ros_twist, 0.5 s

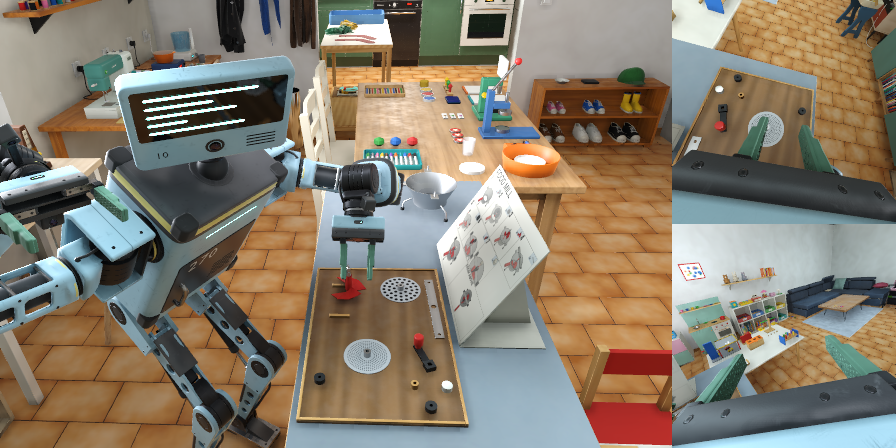R 340 -418 492, 98 -13 -17, -12 -99 9, 110. L 509 20 199, 32 -61 -72, -87 -49 3, 43. Base. Camera 941 -700 823, -48 71 -51, 84 54 -3

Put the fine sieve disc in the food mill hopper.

right_twist: {linear: {x: 0.000, y: 0.000, z: 0.000}, angular: {x: 0.00, y: 0.00, z: 0.00}}
right_gripper: {position: 0.110}
left_twist: {linear: {x: 0.049, y: -0.026, z: -0.201}, angular: {x: 0.57, y: 0.47, z: 0.79}}
left_gripper: {position: 0.036}
cmd_vel: {linear: {x: 0.000, y: 0.000}, angular: {z: 0.000}}
